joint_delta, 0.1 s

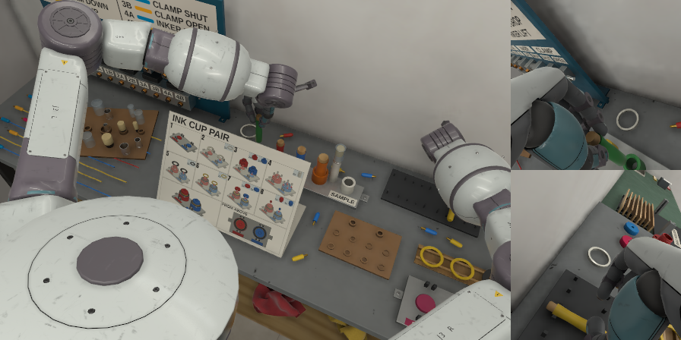R joints 119 32 -115 69 -113 86 -55, 908 -340 69, 7 0 -100, 14 -99 1, 14, tips 24 34 133, 26 82 135, 8 55 92. L joints 137 39 -121 104 73 -92 127, 759 243 188, 0 0 -100, -44 -90 0, 10, tips 22 -43 152, 34 -75 154, 9 -73 154. Torso joints 465. Base. Camera 40 -209 1059, 51 33 -80, 55 -84 1

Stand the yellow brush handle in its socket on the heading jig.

R496500500501496496509501t500500500i500500500m500500500 L486496489499488514513490t501484495i498509497m500507497 B500500500
